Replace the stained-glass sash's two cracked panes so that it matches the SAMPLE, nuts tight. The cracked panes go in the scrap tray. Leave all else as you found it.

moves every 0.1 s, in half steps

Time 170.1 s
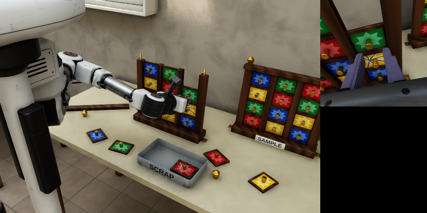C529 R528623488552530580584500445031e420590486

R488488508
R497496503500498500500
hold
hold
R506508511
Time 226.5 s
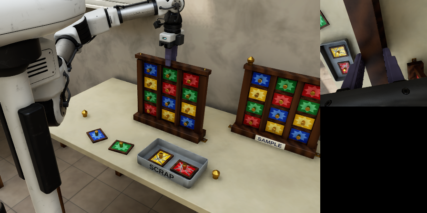C529 R514598515500600500554500584031e431558484

R500512500
hold
hold
R500502500500500500515
hold
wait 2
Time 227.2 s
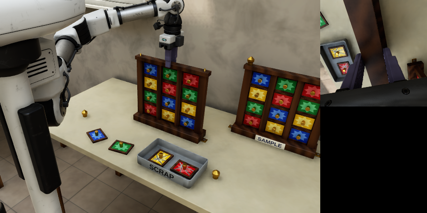C529 R514600515500600500554500584032e431559484

hold
hold
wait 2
R500486500
R500470497e503480494
R498456487500498500500e504470493
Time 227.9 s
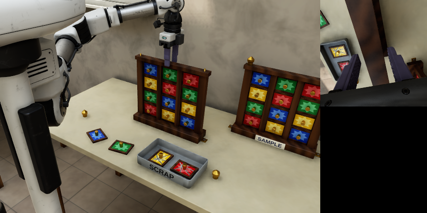C529 R514597514500600500554500584046e431557484

R497452473500496500500e497472492
R496470451500492500500e484480494
R498494431500486500500e479490497
R504512420500478500500e480496498
R508524419500472500500e490498499
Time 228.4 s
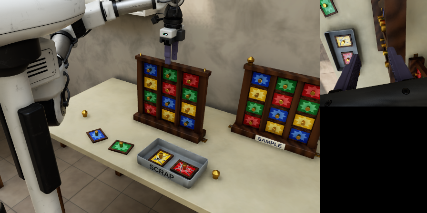C529 R514591500500600501545499590046e428552482

R518538417499468501500
R524548417497464500500
R534558417499462499500e521506503
R541568421500460500500e536506502
R550578424500458500500e548512503
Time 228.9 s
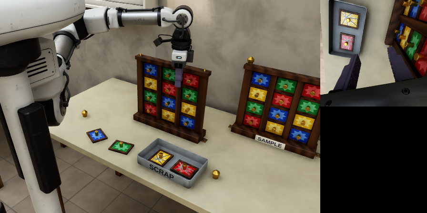C529 R521605477500600500512500599046e432554483

R555586426499456499500e560520502
R557588427499454499500e567524501
R558590426500454500500e572528497
R558590426500454500500e579532493
R558590426501454499500e580536489
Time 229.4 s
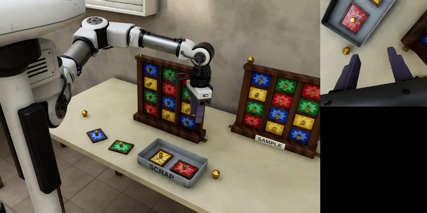C529 R535627459499600500474500597046e451561482

R558590426500454497500e581540484
R558590426499458499500e584544478
R553582432500468500500e575544476
R546570442501480499500e567540474
R533550460e544530481
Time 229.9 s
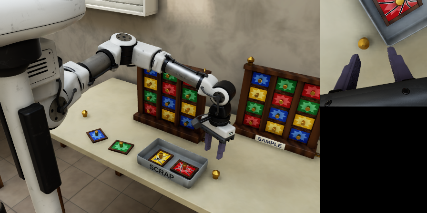C529 R552653438500600500440500580046e473572476

R519530476499498499500e523518489
R508512488
hold
hold
hold
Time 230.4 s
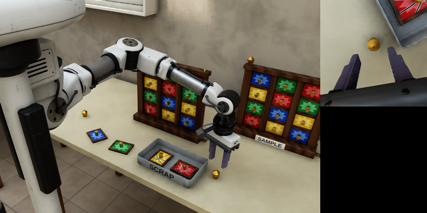C529 R554657435500600500440500580046e476574474

R500510500
R501524501
R501544501
R501556501
R500552500e510526495
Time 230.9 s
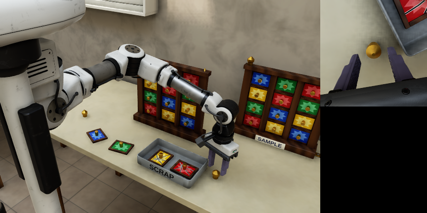C529 R554667435500600499440500580046e477580474

R500540500e508514497
R500530500
R500522500
R500512500
hold
